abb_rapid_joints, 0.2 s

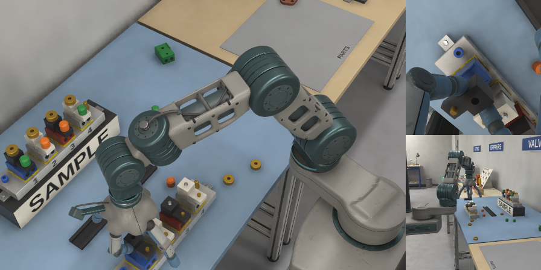R joints 11 -73 29 83 0 68 148, 433 351 116, 0 0 -100, 6 -100 0, 24, tips 0 -22 156, 98 0 155, 0 22 156, -98 0 155. Torso joints 576. Base. Camera -19 742 1149, 37 -52 -77, -82 -57 0
MoveAbsJ [11.5,-72.7,28.7,83.1,-0.2,68.0,147.9], vmax, fine, tool0;
g_MoveTo 24.3;
Set_thumb [0.0,-21.7,156.3];
Set_index [98.4,0.0,155.1];
Set_middle [0.0,21.6,156.4];
Set_ring [-98.4,0.0,155.2];
Set_torso [576.4];
Set_base [0.0,0.0,0.0];

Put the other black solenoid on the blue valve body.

MoveAbsJ [11.5,-72.7,29.1,83.5,-0.2,67.3,147.9], vmax, fine, tool0;
g_MoveTo 9.4;
Set_thumb [0.0,-9.0,150.4];
Set_index [98.2,0.0,155.3];
Set_middle [0.0,3.0,146.5];
Set_ring [-98.1,0.0,155.3];
Set_base [0.1,0.0,0.0];
